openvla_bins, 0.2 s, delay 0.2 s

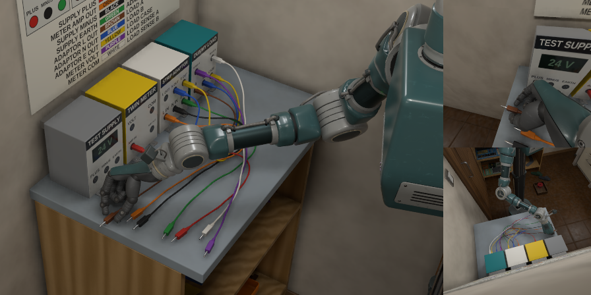R -228 137 1527, -36 92 17, -81 -40 43, 8, tips 15 31 125, 16 63 125, 6 44 74, -10 41 66, -22 39 60. Base. Camera 1104, 6 -77 -63

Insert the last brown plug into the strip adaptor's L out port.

128 128 128 128 128 128 5 128 133 129 128 125 129 128 128 128 128 128 128 128 128 128 128 128 128
